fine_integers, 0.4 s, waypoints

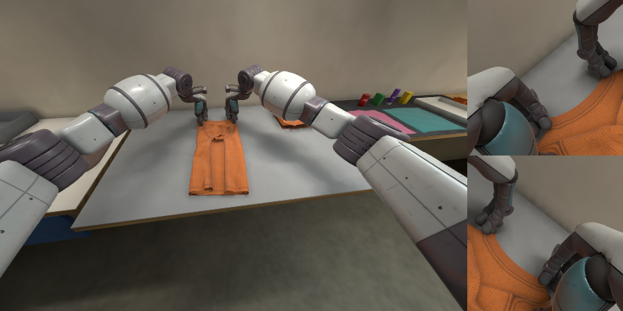R 1004 -109 822, -6 7 -100, 97 25 -4, 33, tips 21 31 153, 30 85 154, 6 85 154. L 1007 46 821, -5 -5 -100, -96 26 4, 33, tips 21 -31 153, 30 -84 154, 6 -85 154. Base. Head -8 42. Camera 262 -12 1228, 74 -11 -67, -14 -99 0
100395,-10925,82211,-18696,-24123,-333,3313,2132,3134,15322,2992,8451,15395,601,8523,15432,100691,4579,82136,18635,-24351,136,3295,2130,-3113,15273,2960,-8442,15441,587,-8456,15399,0,0,0,-1421,7326

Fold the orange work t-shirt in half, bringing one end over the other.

100475,-10930,81908,-18693,-24106,-324,3220,2136,3215,15323,2990,8515,15445,599,8478,15391,100715,4571,81905,18635,-24337,136,1993,2232,-4194,15076,2959,-7704,15283,588,-8127,15351,-3,5,-1,-1431,7330
